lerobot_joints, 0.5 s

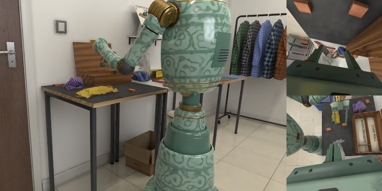R joints 66 27 -28 101 148 -144 -158, 461 -119 1151, -7 57 -82, 99 14 1, 2. L joints 34 11 -11 89 106 -123 -22, 496 94 940, 0 -74 -67, 100 -1 0, 70. Torso joints 360. Base. Camera -597 1108 1094, 64 -74 -22, -75 -66 4
{"right_j1.pos": 66.0, "right_j2.pos": 26.7, "right_j3.pos": -28.0, "right_j4.pos": 101.1, "right_j5.pos": 147.7, "right_j6.pos": -143.7, "right_j7.pos": -158.2, "right_grip.pos": 2, "left_j1.pos": 34.3, "left_j2.pos": 10.7, "left_j3.pos": -10.6, "left_j4.pos": 89.4, "left_j5.pos": 106.0, "left_j6.pos": -123.0, "left_j7.pos": -21.5, "left_grip.pos": 64, "t1.pos": 359.6, "forward.pos": 0.0, "left.pos": 0.0, "turn_left.pos": 0.0}

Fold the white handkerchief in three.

{"right_j1.pos": 66.6, "right_j2.pos": 26.8, "right_j3.pos": -28.5, "right_j4.pos": 100.4, "right_j5.pos": 149.0, "right_j6.pos": -144.1, "right_j7.pos": -159.0, "right_grip.pos": 3, "left_j1.pos": 34.4, "left_j2.pos": 10.7, "left_j3.pos": -10.5, "left_j4.pos": 89.2, "left_j5.pos": 106.4, "left_j6.pos": -123.0, "left_j7.pos": -21.4, "left_grip.pos": 63, "t1.pos": 359.5, "forward.pos": 0.0, "left.pos": -0.1, "turn_left.pos": 0.0}
